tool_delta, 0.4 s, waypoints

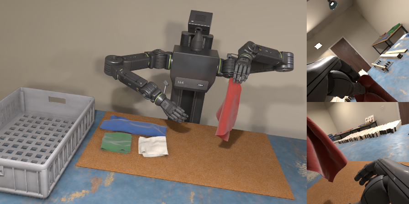R 214 650 1326, 87 47 13, 14 0 -99, 45, tips 13 10 104, 18 68 105, 3 68 105, -11 69 103, -23 71 92. L 402 438 1260, -20 85 -49, 31 53 79, 0, tips 13 -40 105, 17 -54 105, 4 -51 105, -11 -46 102, -24 -48 92. Base. Camera 807, 4 41 91, 99 -10 0

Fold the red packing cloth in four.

R500499500500499500499t500500500i500500500m500500500r500500500l500500500 L500499500500500500499t502478490i500512496m500507498r500499500l500500500 B500500500
